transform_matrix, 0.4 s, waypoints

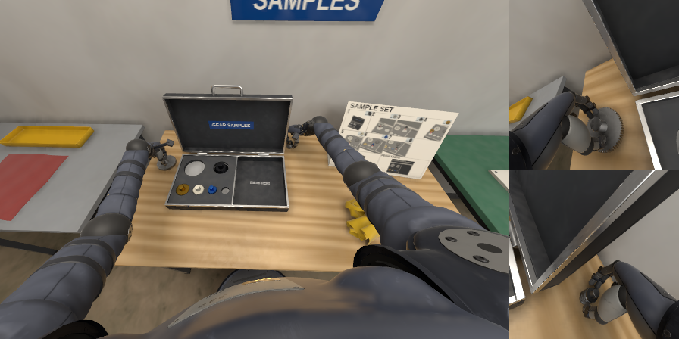R 704 -339 31, 4 1 -100, 93 36 4, 37, tips 15 20 125, 24 72 126, 7 72 125, -10 40 66, -21 39 60. L 728 303 38, 4 0 -100, -99 -16 -4, 40, tips 15 -19 124, 24 -75 125, 7 -74 126, -10 -40 66, -21 -39 59. Base. Head -13 54. Camera 121 -16 682, 57 -13 -81, -22 -98 0
right matrix: -0.360 0.932 0.036 0.704 0.933 0.360 0.012 -0.339 -0.002 0.038 -0.999 0.031; gripper: 0.037; thumb: 0.015 0.020 0.125; index: 0.024 0.072 0.126; middle: 0.007 0.072 0.125; ring: -0.010 0.040 0.066; little: -0.021 0.039 0.060
left matrix: 0.156 -0.987 0.037 0.728 -0.988 -0.156 0.005 0.303 0.001 -0.037 -0.999 0.038; gripper: 0.040; thumb: 0.015 -0.019 0.124; index: 0.024 -0.075 0.125; middle: 0.007 -0.074 0.126; ring: -0.010 -0.040 0.066; little: -0.021 -0.039 0.059
base: 0.000 0.000 0.000
head: -0.219 0.950

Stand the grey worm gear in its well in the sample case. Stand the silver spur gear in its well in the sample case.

right gripper: 0.012; thumb: 0.015 0.025 0.124; index: 0.024 0.062 0.125; middle: 0.006 0.063 0.125; ring: -0.010 0.040 0.065; little: -0.022 0.039 0.059
left matrix: 0.156 -0.987 0.039 0.728 -0.988 -0.156 0.005 0.302 0.001 -0.039 -0.999 0.025; gripper: 0.008; thumb: 0.015 -0.032 0.124; index: 0.024 -0.063 0.125; middle: 0.007 -0.065 0.126
base: 0.000 0.000 0.001
